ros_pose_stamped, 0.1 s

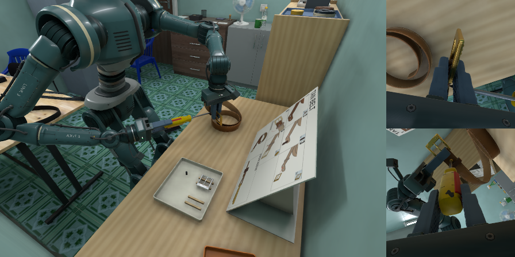R 341 -156 122, 68 73 0, -37 34 -86, 28. L 490 -31 120, 0 3 -100, -68 -73 -2, 8. Base. Camera 650 -655 568, -30 72 -63, 92 38 -1
right_pose: {position: {x: 0.3407, y: -0.1557, z: 0.1216}, orientation: {x: -0.569, y: 0.421, z: -0.078, w: 0.702}}
right_gripper: {position: 0.0276}
left_pose: {position: {x: 0.4896, y: -0.0306, z: 0.1196}, orientation: {x: -0.931, y: 0.365, z: 0.002, w: 0.013}}
left_gripper: {position: 0.0083}
base: {forward: 0.0000, left: 0.0000, turn_left: 0.000}

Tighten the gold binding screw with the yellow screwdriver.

right_pose: {position: {x: 0.3422, y: -0.1539, z: 0.1207}, orientation: {x: -0.479, y: 0.524, z: 0.060, w: 0.701}}
right_gripper: {position: 0.0000}
left_pose: {position: {x: 0.4869, y: -0.0335, z: 0.1200}, orientation: {x: -0.932, y: 0.363, z: 0.005, w: 0.009}}
left_gripper: {position: 0.0002}
